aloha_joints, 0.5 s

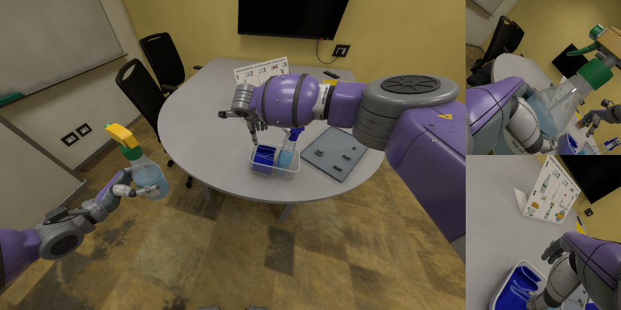R joints 111 16 -105 74 53 -80 78, 628 -99 183, -8 -25 -96, 96 -29 0, 72, tips 15 4 124, 21 90 126, 4 91 125, -12 91 122. L joints 6 81 -30 115 67 31 76, 415 235 202, 34 -93 -14, -94 -34 0, 61, tips 16 -11 124, 21 -89 127, 4 -86 125, -13 -88 121. Torso joints 454. Base. Head 0 48. Camera 155 0 588, 67 0 -74, 0 -100 0
[0.100, 1.413, -0.530, 2.011, 1.161, 0.539, 1.335, 0.64, 0.016, -0.011, 0.124, 0.021, -0.089, 0.127, 0.004, -0.086, 0.125, -0.013, -0.088, 0.121, 1.943, 0.281, -1.835, 1.286, 0.917, -1.399, 1.366, 0.75, 0.015, 0.004, 0.124, 0.021, 0.090, 0.126, 0.004, 0.091, 0.125, -0.012, 0.091, 0.122, 0.454, 0.000, 0.000, 0.000, 0.000, 0.839]

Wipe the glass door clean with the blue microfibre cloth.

[0.097, 1.417, -0.528, 2.014, 1.166, 0.539, 1.331, 0.48, 0.019, -0.060, 0.108, 0.021, -0.067, 0.127, 0.005, -0.065, 0.120, -0.012, -0.080, 0.121, 1.880, 0.291, -1.890, 1.266, 0.870, -1.323, 1.413, 0.74, 0.015, 0.004, 0.124, 0.021, 0.090, 0.126, 0.004, 0.091, 0.125, -0.012, 0.091, 0.122, 0.454, 0.000, 0.000, 0.000, 0.000, 0.837]
